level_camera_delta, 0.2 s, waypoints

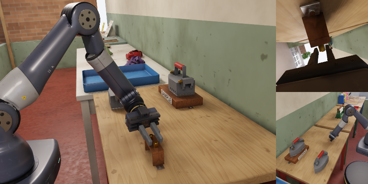R 28 398 675, 36 33 -87, 92 0 38, 27. Base. Camera 471, -2 33 94, 100 6 0

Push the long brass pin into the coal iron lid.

R502504496 B500500500
